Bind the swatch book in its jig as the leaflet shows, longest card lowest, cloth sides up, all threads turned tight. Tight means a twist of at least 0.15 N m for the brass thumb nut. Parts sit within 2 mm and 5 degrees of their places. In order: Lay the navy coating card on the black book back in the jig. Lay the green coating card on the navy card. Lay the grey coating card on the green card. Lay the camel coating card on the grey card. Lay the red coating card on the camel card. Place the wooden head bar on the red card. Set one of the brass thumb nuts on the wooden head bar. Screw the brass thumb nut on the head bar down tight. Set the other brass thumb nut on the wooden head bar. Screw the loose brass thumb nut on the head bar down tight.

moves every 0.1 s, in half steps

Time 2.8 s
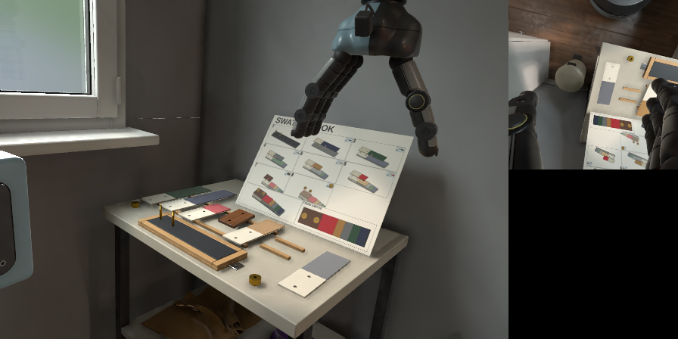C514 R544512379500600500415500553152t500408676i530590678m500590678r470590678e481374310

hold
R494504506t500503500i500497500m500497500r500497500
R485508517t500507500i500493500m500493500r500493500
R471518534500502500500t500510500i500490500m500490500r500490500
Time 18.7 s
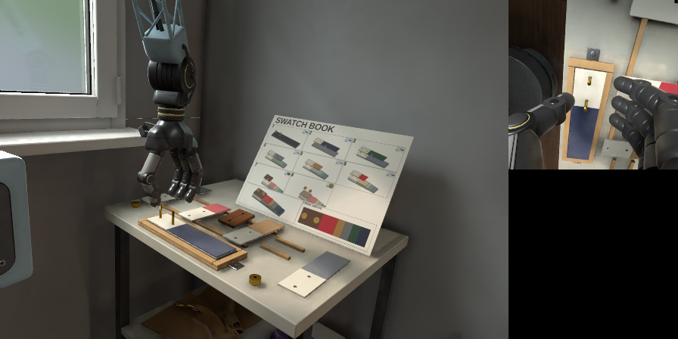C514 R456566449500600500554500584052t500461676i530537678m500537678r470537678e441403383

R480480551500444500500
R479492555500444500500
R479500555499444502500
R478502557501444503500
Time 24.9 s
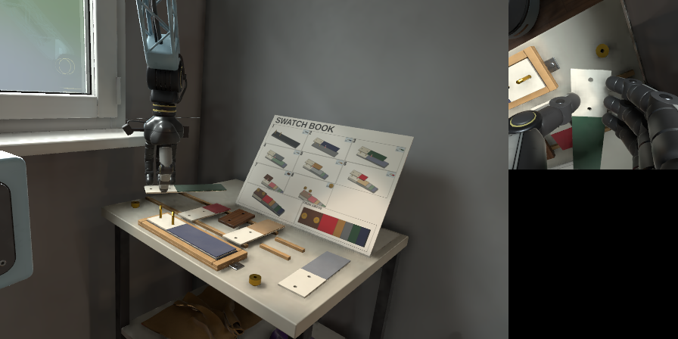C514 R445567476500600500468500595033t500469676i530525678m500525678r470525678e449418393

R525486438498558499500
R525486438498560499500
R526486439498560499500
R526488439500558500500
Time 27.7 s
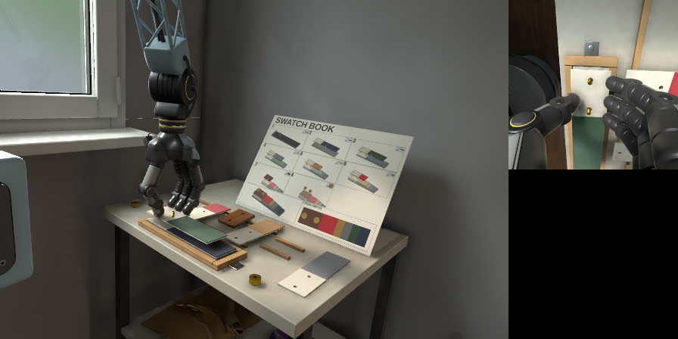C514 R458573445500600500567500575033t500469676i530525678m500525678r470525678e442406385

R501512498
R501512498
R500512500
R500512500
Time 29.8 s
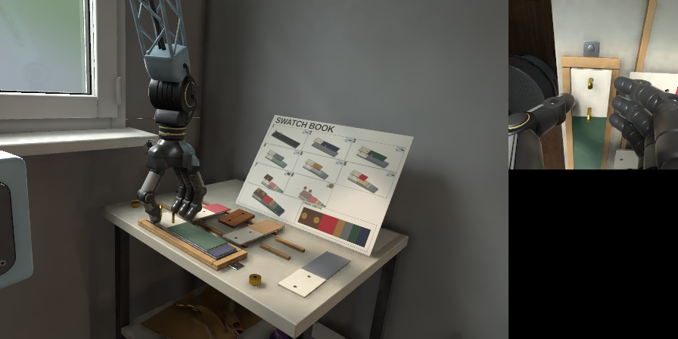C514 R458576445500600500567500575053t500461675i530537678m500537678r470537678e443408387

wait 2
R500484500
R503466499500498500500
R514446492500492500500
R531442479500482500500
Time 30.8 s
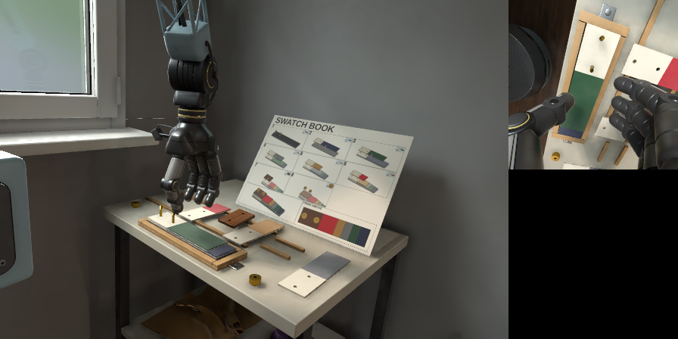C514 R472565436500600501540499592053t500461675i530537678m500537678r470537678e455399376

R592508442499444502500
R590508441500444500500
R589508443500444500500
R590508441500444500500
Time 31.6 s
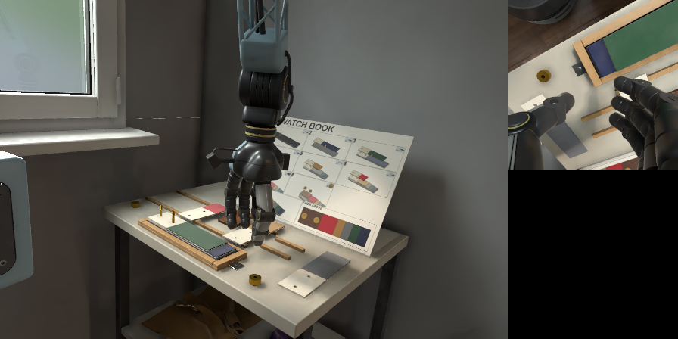C514 R508569413500600500462499593053t500461675i530537678m500537678r470537678e490400358

R590508441500444500500
R589510443500444500500
R581510448500450500500
R566512458500458500500
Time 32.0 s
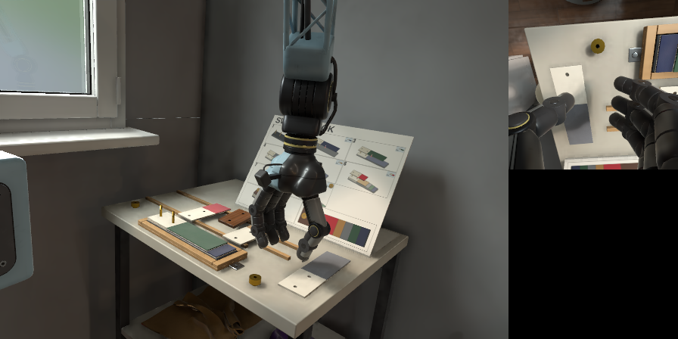C514 R526571402500600500430500572053t500461675i530537678m500537678r470537678e504403346

R544518472500474500500
R526520483
R510514494501498498500
hold
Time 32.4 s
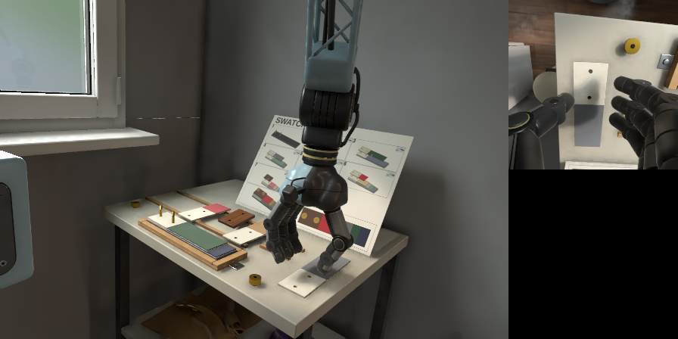C514 R533574398500600500422500563053t500461675i530537678m500537678r470537678e510406342

R500500500
hold
hold
R498502499
R499506497498500499500
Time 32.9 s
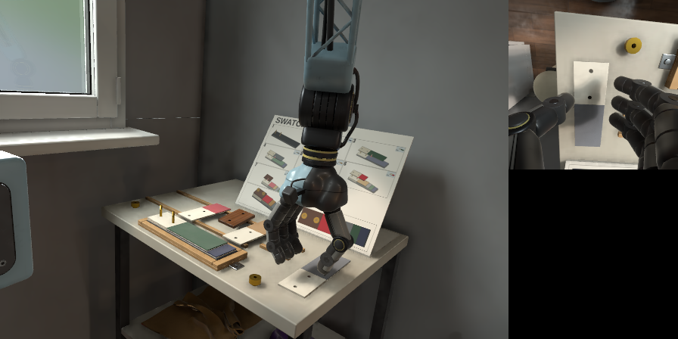C514 R533574398500600500422500563053t500461675i530537678m500537678r470537678e510406342

R499510497
R499512497498502499500
R500510496
R500510496
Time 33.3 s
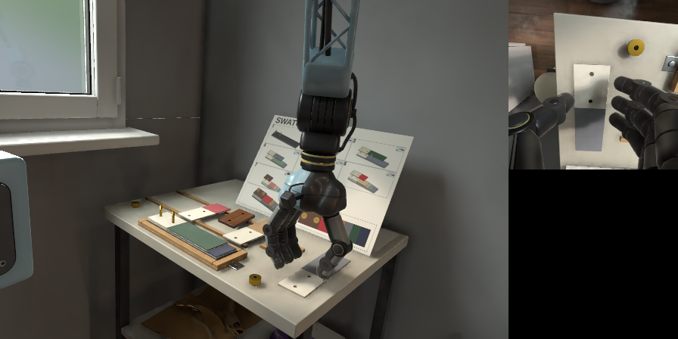C514 R532576397501600499423501564053t500461675i530537678m500537678r470537678e510407344

R500510496498500499500
R498510496
R498510499
R498510499
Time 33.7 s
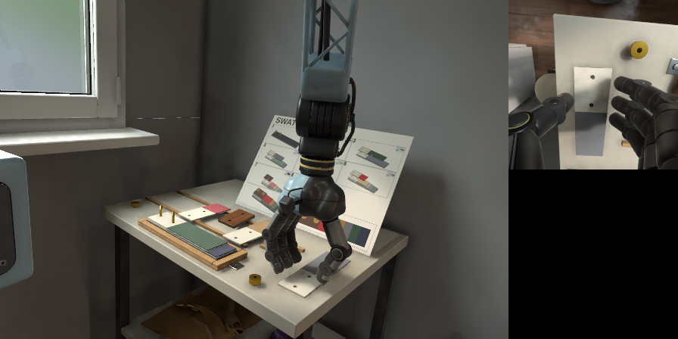C514 R532578396501600498423502564053t500461675i530537678m500537678r470537678e510408346

R501510498
R500508500
R500508500
R500510500
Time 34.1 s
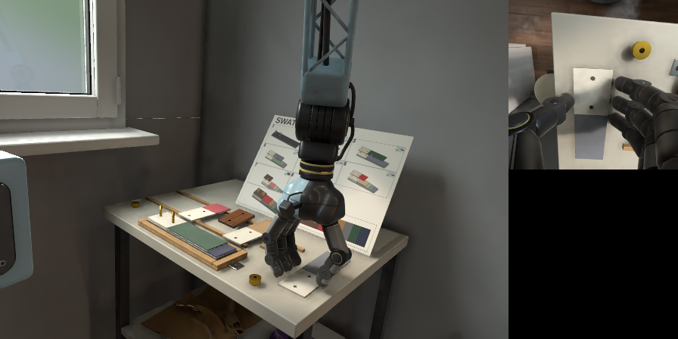C514 R532580396501600498423502564053t500461675i530537678m500537678r470537678e510410347

hold
hold
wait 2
Rt500501500i500499500m500499500r500499500
Rt500504500i500496500m500495500r500496500
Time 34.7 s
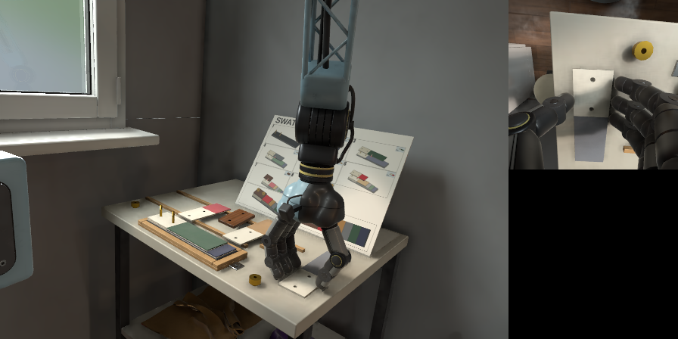C514 R532581396501600498423502564053t500461675i530537678m500537678r470537678e510410347

hold
Rt500504500i500496500m500495500r500496500
Rt500504500i500496500m500495500r500496500
Rt500504500i500496500m500495500r500496500
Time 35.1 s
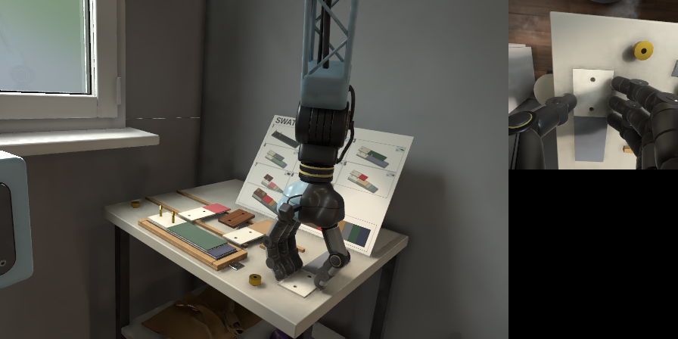C514 R532581396501600498423502564043t500465675i530532678m500531678r470532678e510410347

Rt500504500i500496500m500495500r500496500
Rt500504500i500496500m500495500r500496500
Rt500504500i500496500m500495500r500496500
Rt500499500i500496500m500495500r500496500
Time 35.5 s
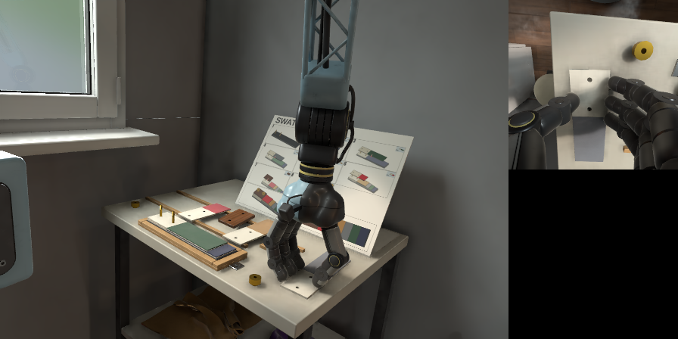C514 R532581396501600498423502564035t500468676i530528678m500526678r470528678e510410347

Rt500499500i500496500m500495500r500496500
Ri500496500m500495500r500496500
Ri500496500m500499500r500496500
Ri500496500m500501500r500496500
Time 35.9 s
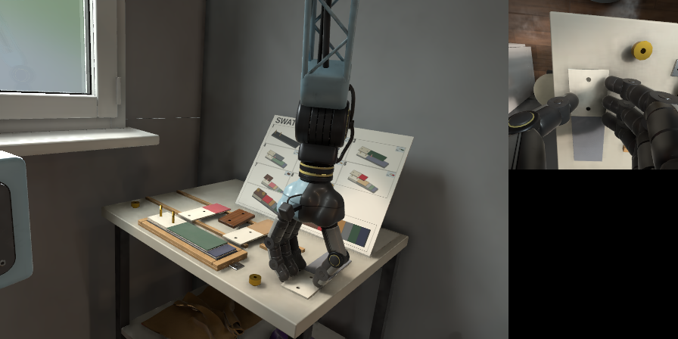C514 R532581396501600498423502564033t500467676i530523678m500523678r470524678e511410347

Ri500496500m500501500r500500501
Ri500501500m500499500r500499500
Rt500508498i500497499m500495499r500496499
Rt500515496i500494498m500491498r500493498
Rt500520494i500491497m500489497r500490497
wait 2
R498488499
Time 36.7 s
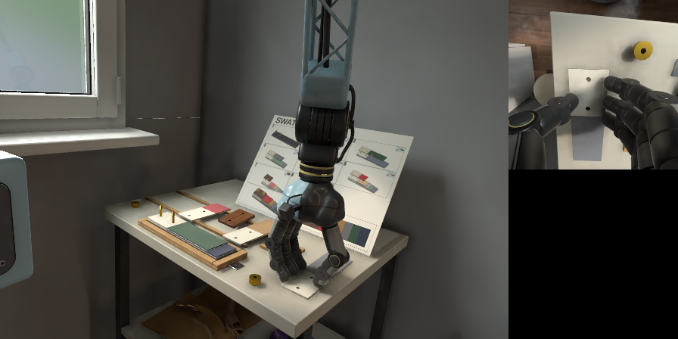C514 R532581396501600499423502563033t500467676i530522678m500523678r470524678e511410347

R496472502498504499500
R480456514500516500500
R459454527500530500500
R438462543500542500500
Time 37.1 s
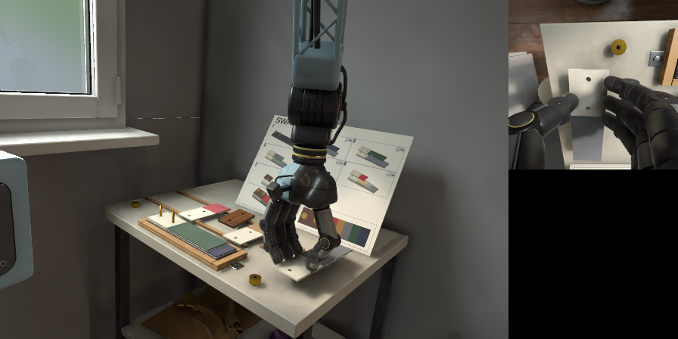C514 R527573400501600499432502574033t500467676i530522678m500523678r470523678e505405346

R420476553500550500500
R413486558500554500500
R412488560500554500500
R414486561500554500500
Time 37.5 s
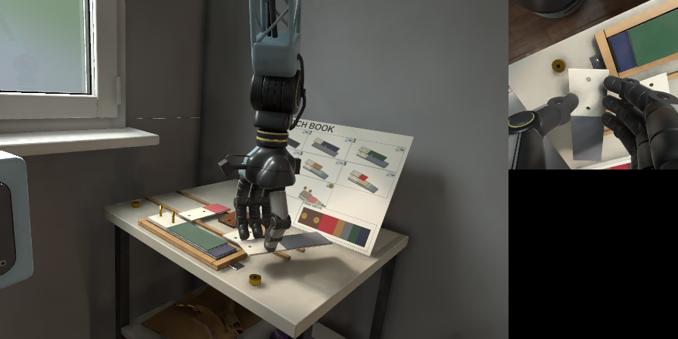C514 R510570411501600499464501593033t500467676i530522678m500523678r470523678e491401357

R412488560500554500500
R412488560500554500500
R413488558500554500500
R415488559500554500500
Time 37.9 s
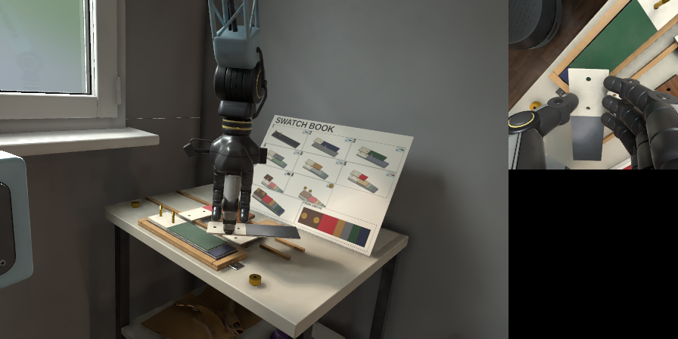C514 R493567423500600499501501600033t500467676i530522678m500523678r470523678e476399367

R413488558500554500500
R412488560500554500500
R412488560503554499500
R412490560503554499500
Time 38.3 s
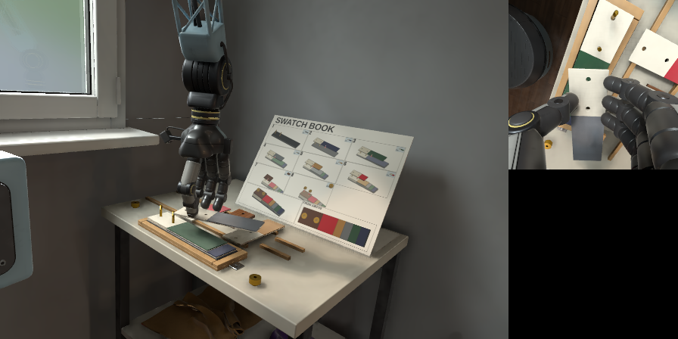C514 R475565435500600499539501592033t500467676i530522678m500523678r470523678e459399374

R414490556501552498500
R423494552500548500500
R435502543500540500500
R461514528500526500500
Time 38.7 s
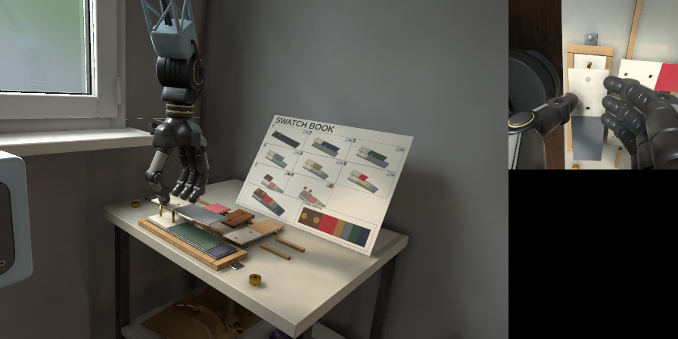C514 R460564445500600500565500576033t500467676i530522678m500523678r470523678e444401380

R479522513
R494516503
R499506502503500499500
hold
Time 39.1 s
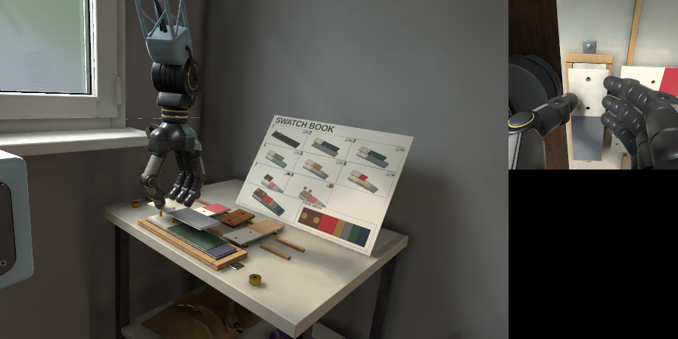C514 R459567446500600500567500574033t500467676i530522678m500523678r470523678e442403382

hold
hold
R501500498497502501500
R501502498
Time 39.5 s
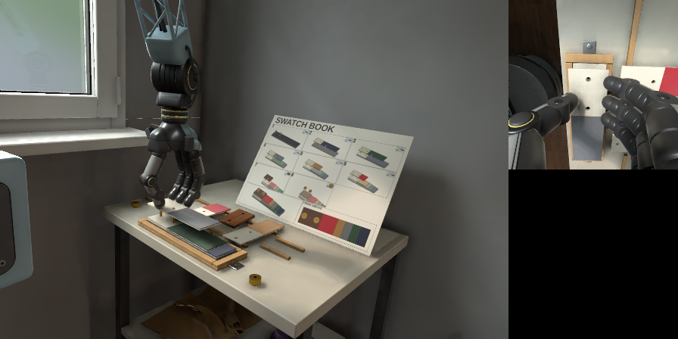C514 R459567446500600499568501573033t500467676i530522678m500523678r470523678e442403383

R500506500497502501500
R500510500
R500512500
R501512498
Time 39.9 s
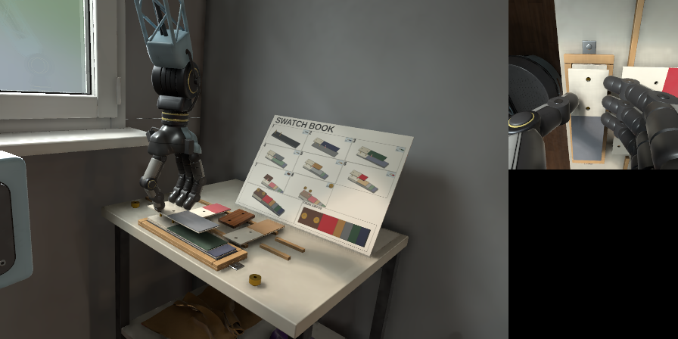C514 R459569446500600498568501573033t500467676i530522678m500523678r470523678e442404384

R501512498
R500512500
R500512500
R500500500
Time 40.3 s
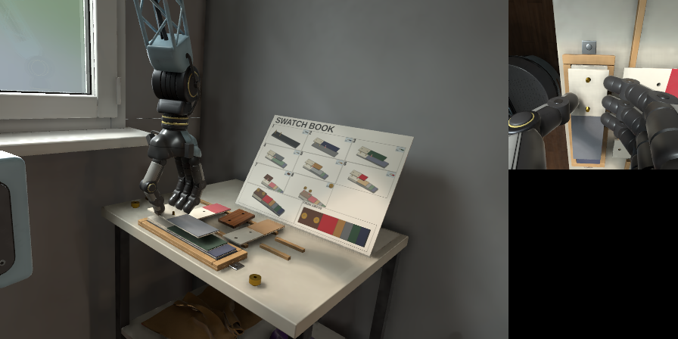C514 R459571446500600499568501573033t500467676i530522678m500523678r470523678e442406385

hold
hold
hold
hold
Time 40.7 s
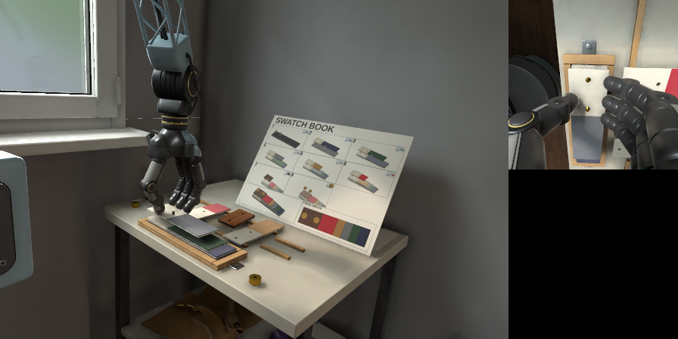C514 R459571446500600499568501573033t500467676i530522678m500523678r470523678e442406385

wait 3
R500498500
R500500500
R500506500
R500512500
R500512500
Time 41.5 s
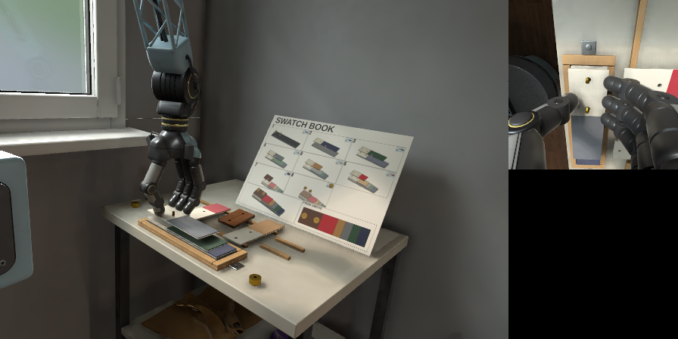C514 R459572446500600499568501573033t500467676i530522678m500523678r470523678e442406385

R500512500
R500510500
R500512500
R500510500
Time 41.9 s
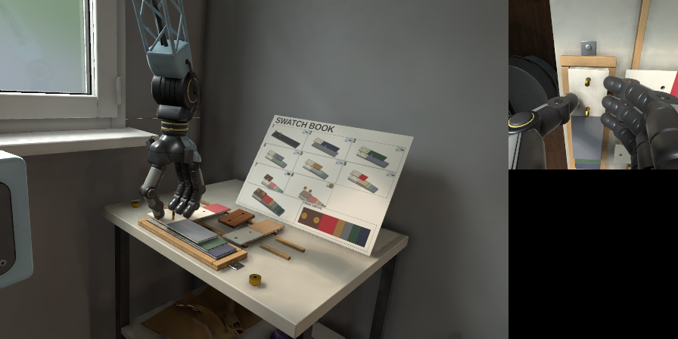C514 R458574446500600498568501573033t500467676i530522678m500523678r470523678e443408387

R500512500
R502512501
hold
R500500500
